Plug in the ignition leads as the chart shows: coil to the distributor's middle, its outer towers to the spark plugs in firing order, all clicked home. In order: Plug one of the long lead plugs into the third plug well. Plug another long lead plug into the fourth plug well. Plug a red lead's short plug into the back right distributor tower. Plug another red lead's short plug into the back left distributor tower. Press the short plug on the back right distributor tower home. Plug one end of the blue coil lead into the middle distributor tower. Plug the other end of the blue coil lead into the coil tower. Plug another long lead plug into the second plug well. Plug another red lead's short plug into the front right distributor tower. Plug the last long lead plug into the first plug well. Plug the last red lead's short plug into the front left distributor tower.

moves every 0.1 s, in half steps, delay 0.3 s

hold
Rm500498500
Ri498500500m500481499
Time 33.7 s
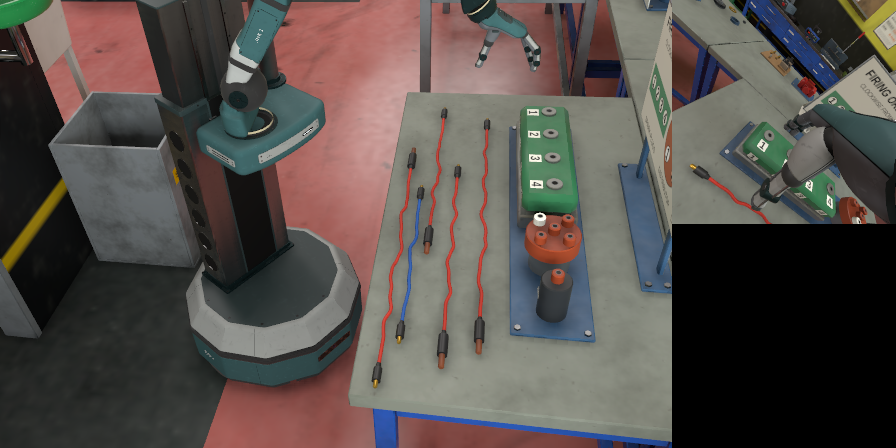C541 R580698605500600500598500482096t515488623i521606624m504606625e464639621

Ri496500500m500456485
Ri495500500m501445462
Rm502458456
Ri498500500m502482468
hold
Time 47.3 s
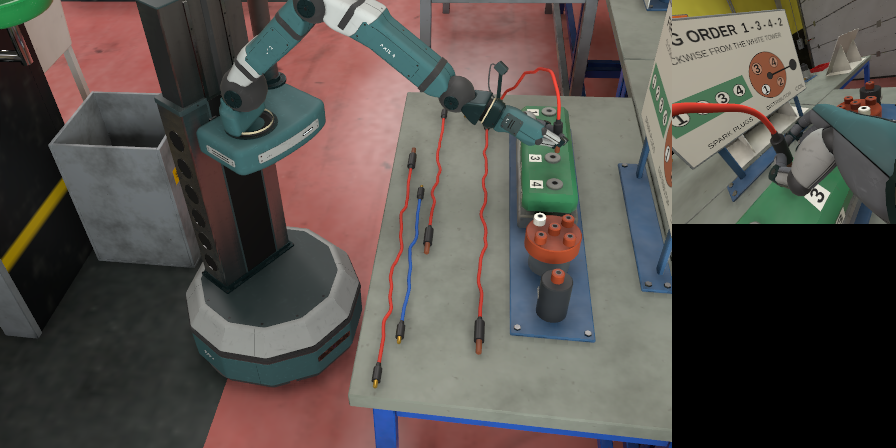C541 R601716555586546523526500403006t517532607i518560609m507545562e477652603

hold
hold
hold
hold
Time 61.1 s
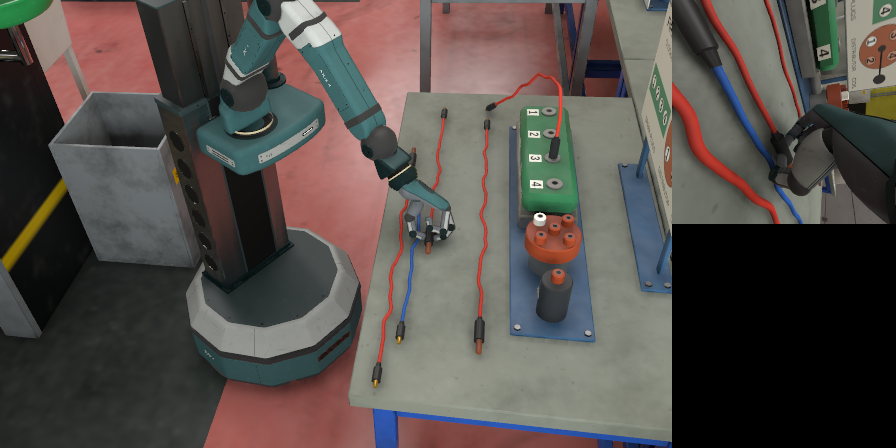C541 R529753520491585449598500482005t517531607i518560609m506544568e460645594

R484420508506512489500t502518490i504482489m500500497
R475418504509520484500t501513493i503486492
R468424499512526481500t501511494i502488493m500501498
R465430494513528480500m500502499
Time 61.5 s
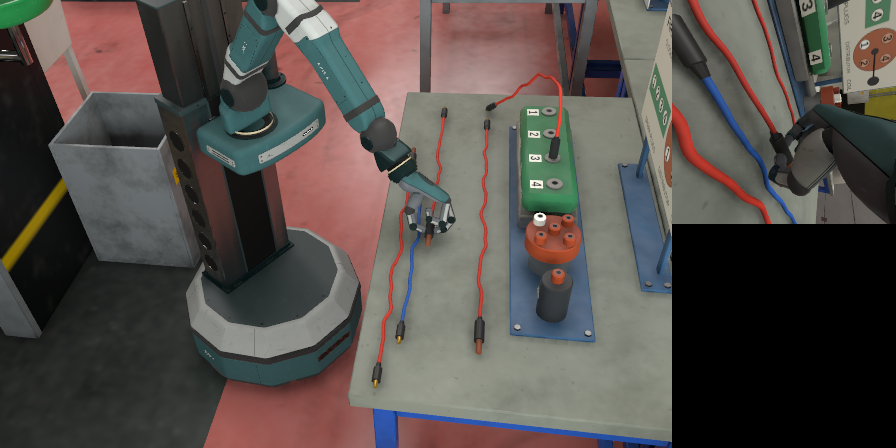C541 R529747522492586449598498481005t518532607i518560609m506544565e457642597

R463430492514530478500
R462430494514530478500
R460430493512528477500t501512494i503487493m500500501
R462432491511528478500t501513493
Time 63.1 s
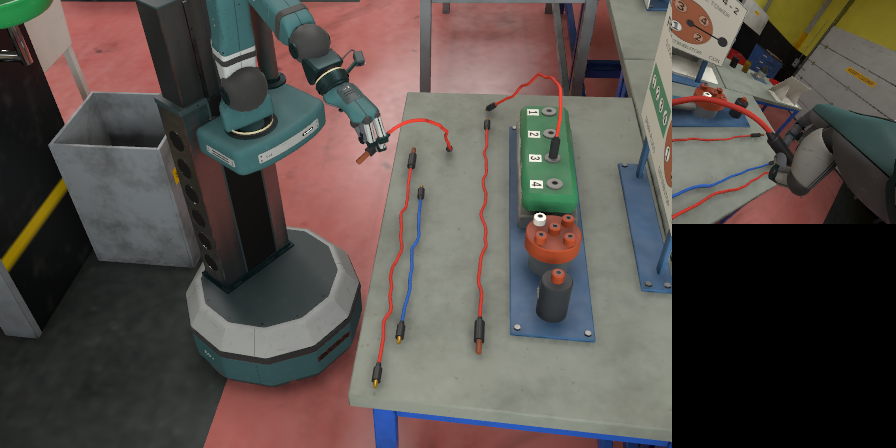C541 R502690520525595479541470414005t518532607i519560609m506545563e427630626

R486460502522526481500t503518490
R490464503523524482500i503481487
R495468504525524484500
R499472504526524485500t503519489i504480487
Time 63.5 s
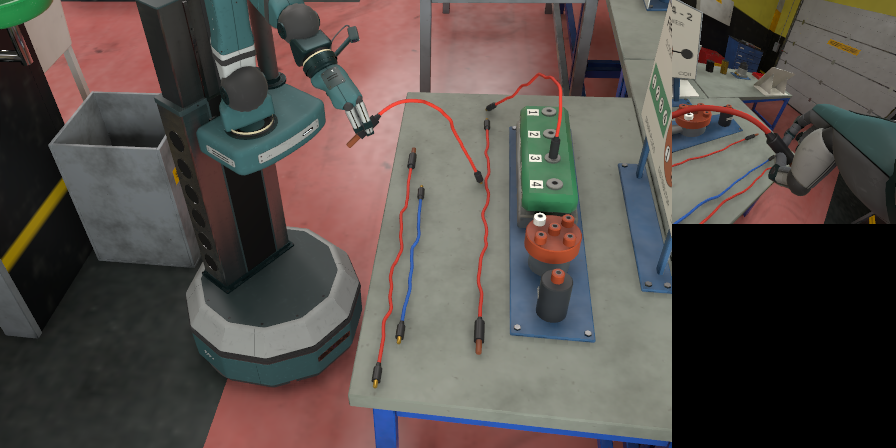C541 R499680520537592487520478404005t518532607i519560609m506545563e425630629

R504478505528524486500
R505482506527524488500t502520488
R507482508528524489500t502521487i505479485
R508482509528524489500t502522487
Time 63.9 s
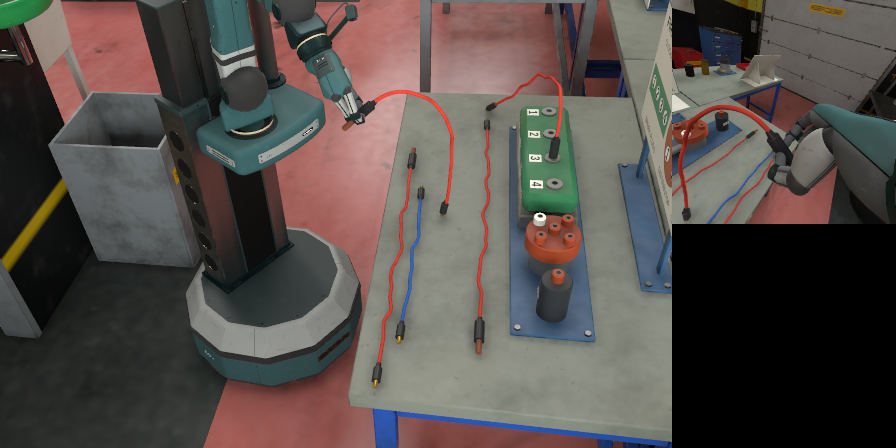C541 R498673522546589496501495400005t519532607i518559609m506545563e425630629

R510484507527524490500
R510484507527526490500t502523486i505478484
R511484508526526492500
R516486509526526492500
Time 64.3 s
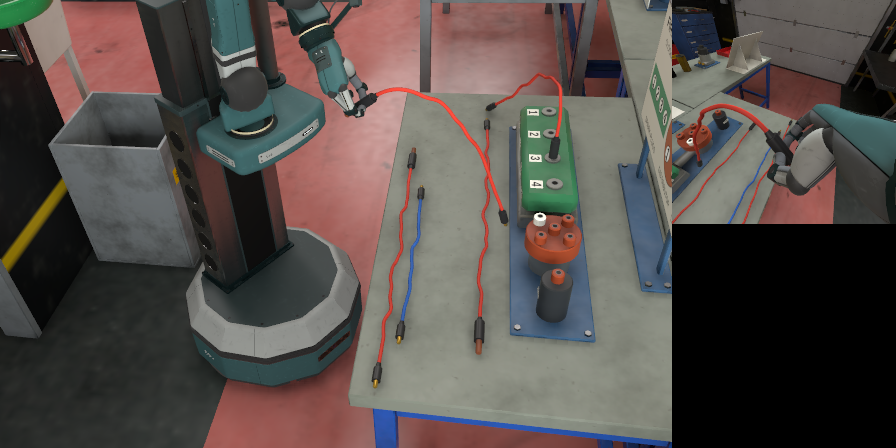C541 R499669524554584505483516403005t519532607i518559609m506545563e427630626

R520490507524528491500
R529496504521530488500
R539502504518530486500
R553512500513530482500
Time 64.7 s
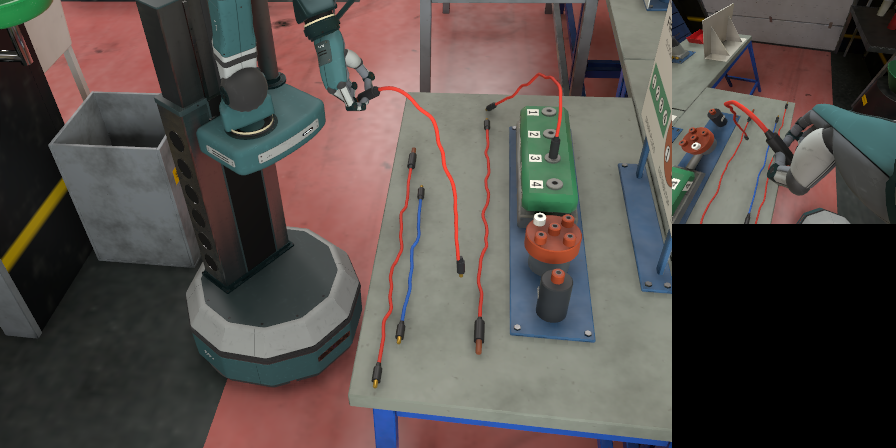C541 R502666525560579510467536413005t519532607i518559609m506545563e430630621

R566524495507528478500
R580536490500524473500
R587548488494518468500
R592554487488512466500
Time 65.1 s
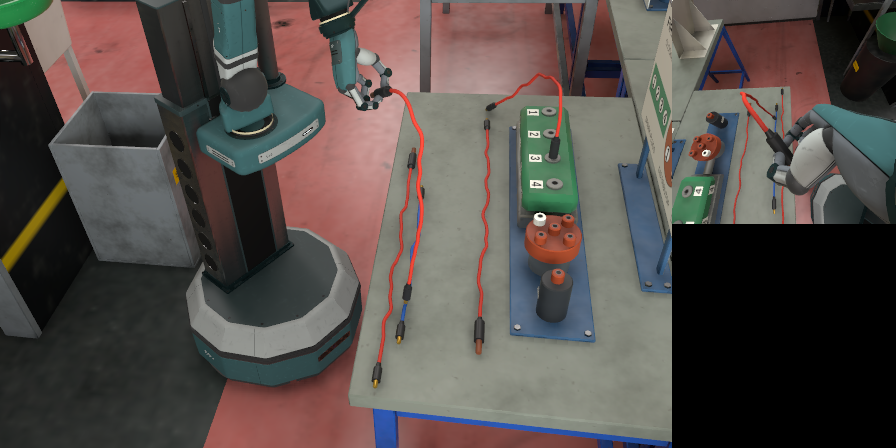C541 R512666525572570504453553429005t520532607i518559609m506545563e434631617

R593558492486506465500
R596562499484502465500
R595564506482496467500
R593562512482492471500
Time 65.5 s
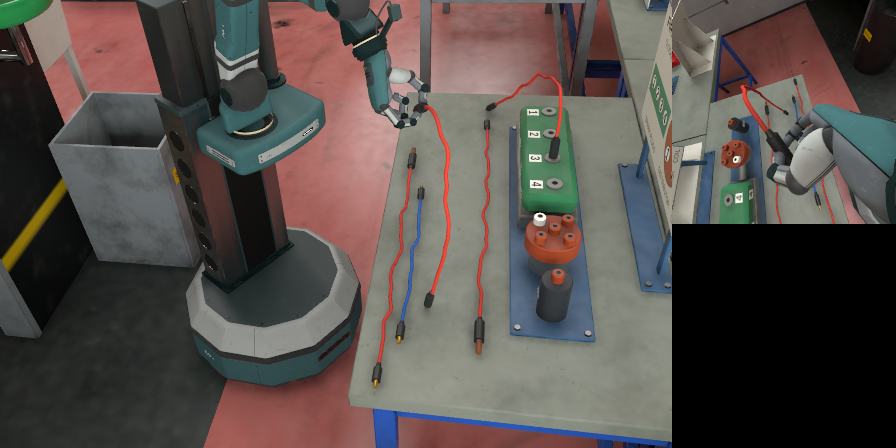C541 R528674522584555494456559432005t520532607i518559609m506545563e437632615

R593564520480490473500
R592564524480488473500
R590564527478486473500
R588564529476486475500
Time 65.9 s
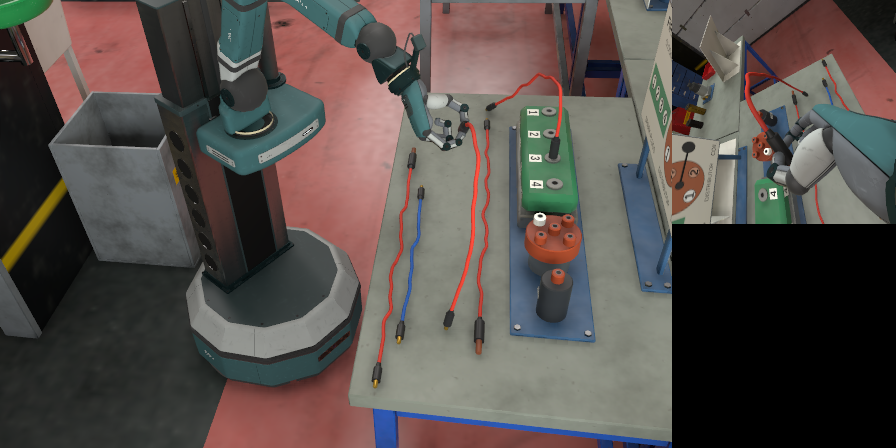C541 R548687523594534490471560425005t520532607i518559608m506545563e444634611

R590564530478486476500
R588562529478486479500
R584556525475486484500t500523486
R570544517473486492500
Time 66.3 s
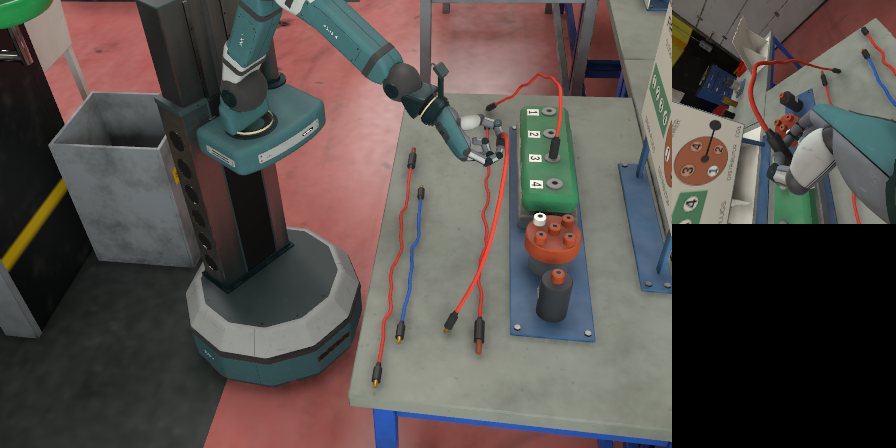C541 R568699528599515496489552415005t520532607i518559608m506545563e456639604

R550528510474488501500
R532514501476492509500
R521508498478492513500
R518506496480494513500
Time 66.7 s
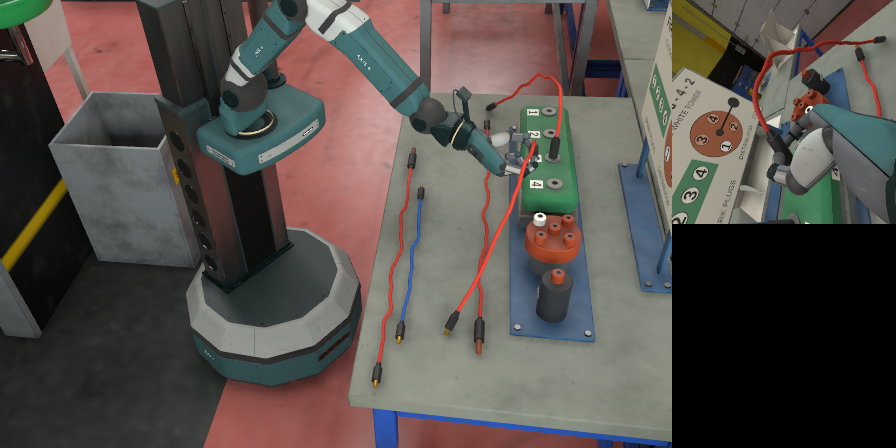C541 R585710534600504504503538408005t520532607i518559608m506545563e471649598

R516504495482494514500
R511502496486496512500
R504500498492498507500
hold
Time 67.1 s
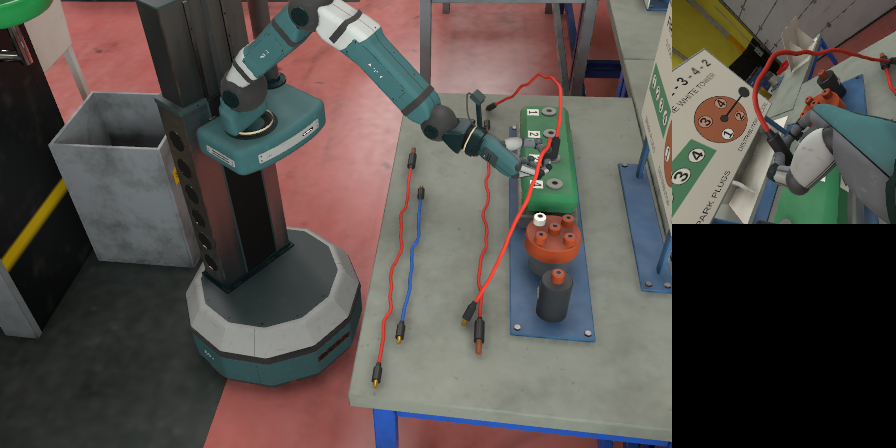C541 R591713534599512509506523403005t520532607i518559608m506545563e475653597

hold
R507500498491498506500
R515502496484494511500
R518504496482494514500
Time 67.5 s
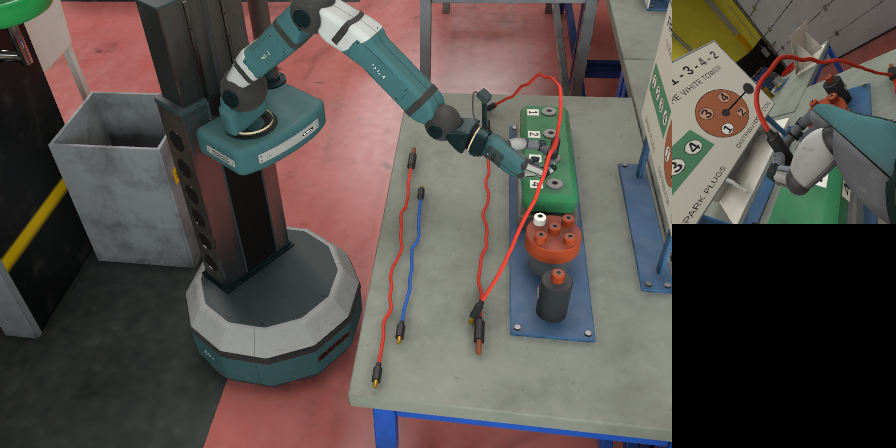C541 R592714533598519510507517402005t520532607i518559608m506545563e476654596

R515504496482494514500
R512504497483494512500
R512504497487494510500
R507500498492498507500
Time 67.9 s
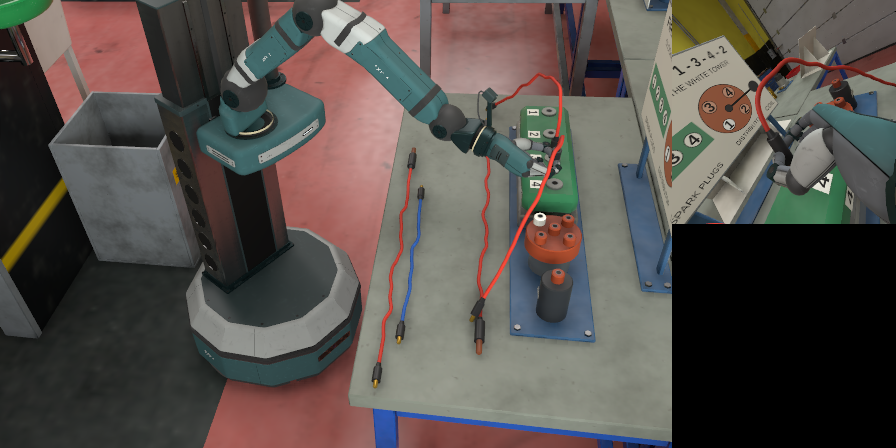C541 R595715533596527511509508401005t520532607i518559608m506545563e478656595

hold
Rt499523486
R500500500498500499500
hold
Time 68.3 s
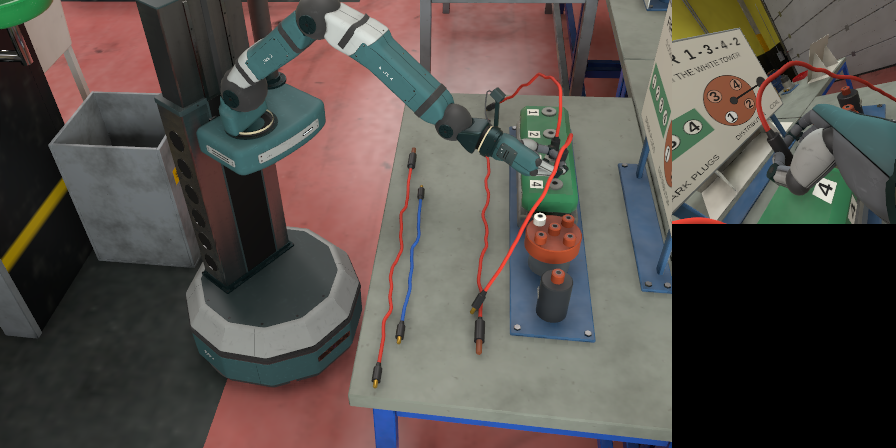C541 R597716532593534511512501401005t520532607i518559608m506545563e478657595

R500500500500500500500
hold
hold
hold
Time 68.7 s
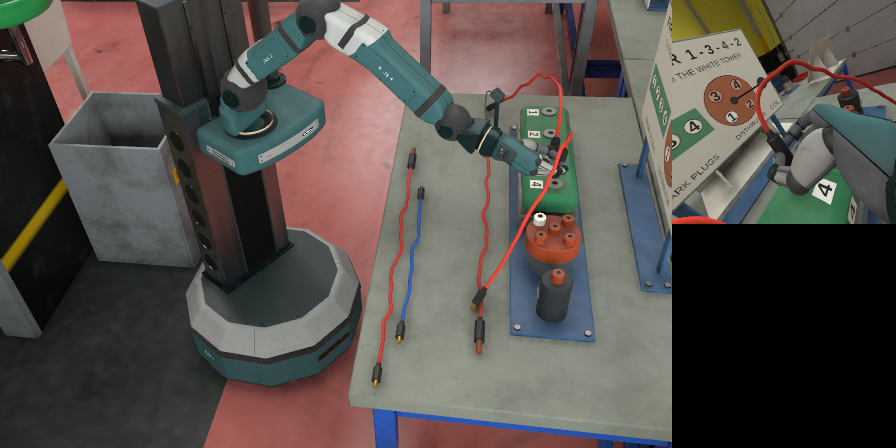C541 R597716532594534511512500401005t519532607i518559609m506545563e479657595

hold
hold
hold
hold
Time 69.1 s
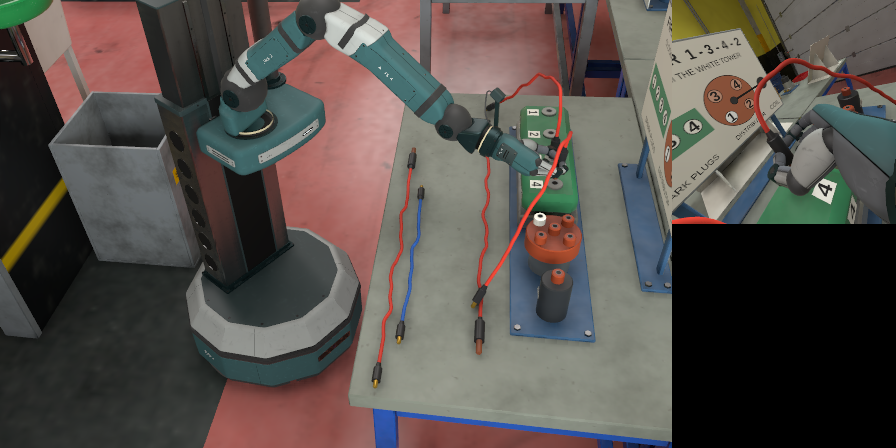C541 R597716532593534511512500401005t519532607i518559609m506545563e478657595

R497504500498500496500
R497506500494500491500
R497510500494500488500
R496510502494500488500
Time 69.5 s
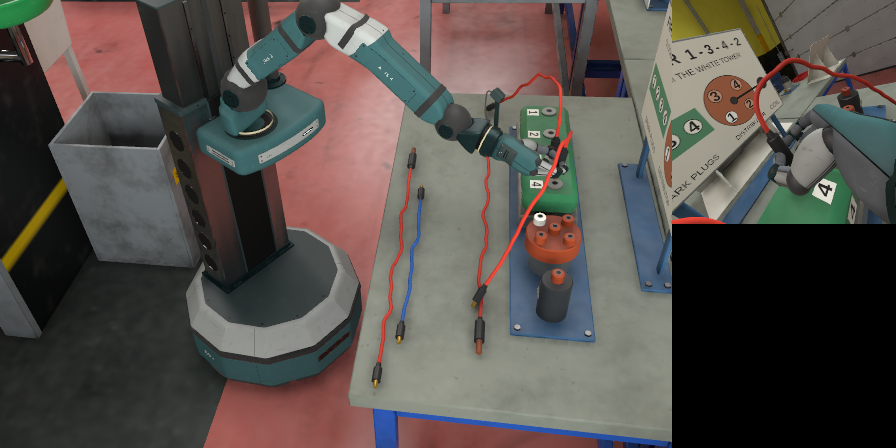C541 R597716532593534511512500401005t519532607i518559609m506545563e478657595

R496510502496500489500
R499512502498500493500
R500514500
R500512500498500499500
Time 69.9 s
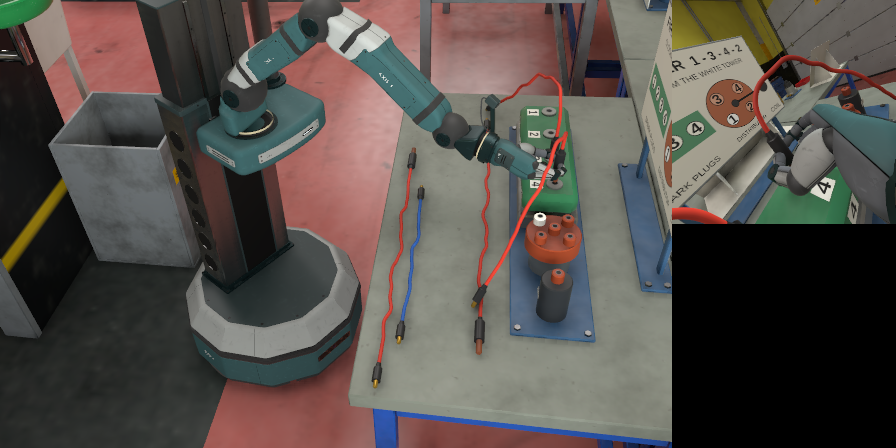C541 R596717533596526510512495401005t519532607i518559609m506545563e480659594

R500508500
hold
hold
hold
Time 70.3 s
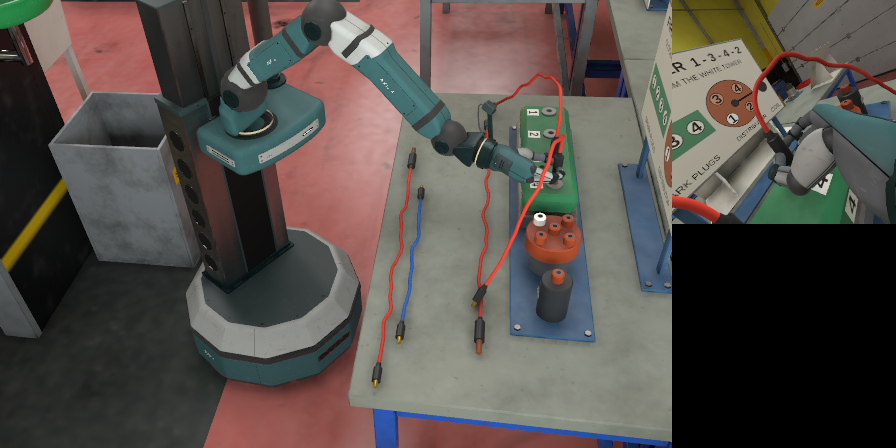C541 R596720533597524510511494401005t518532607i518559609m506545563e481660593

hold
R499506502
R497514500
R500520500
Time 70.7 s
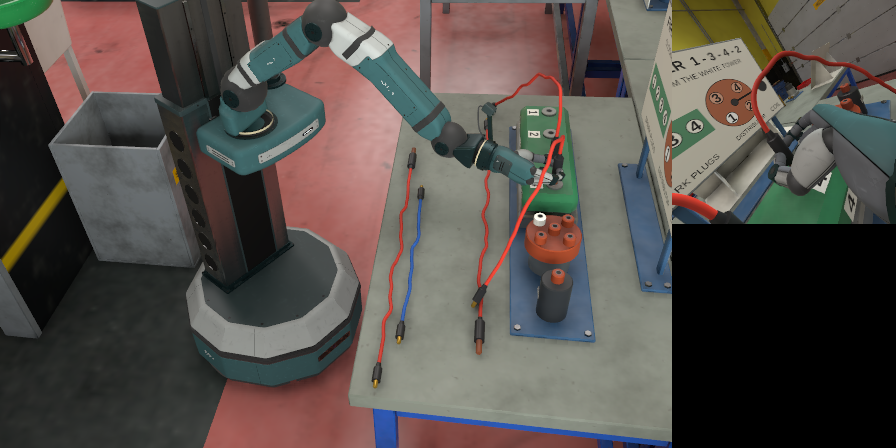C541 R596720533597524510511494401005t518532607i518559609m506545563e481660593

R500526500
R500528500
R500528500
R500534500
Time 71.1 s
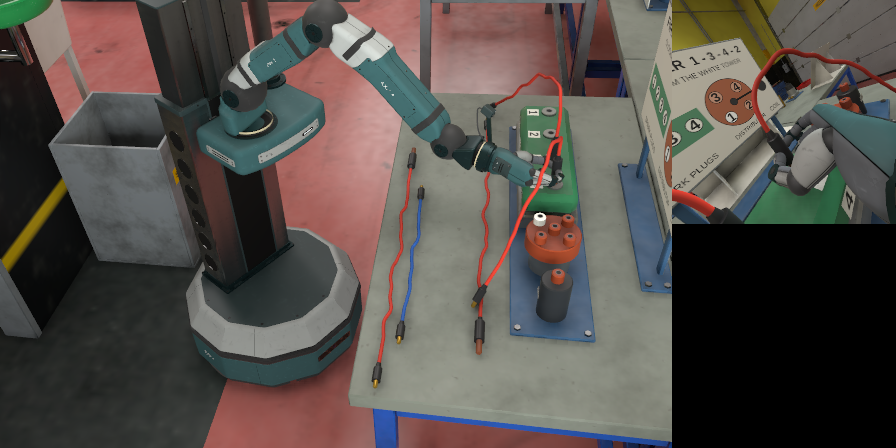C541 R596722533597524509511493401005t518532607i518559609m506545563e482661593

R500538500
R500528500
hold
hold
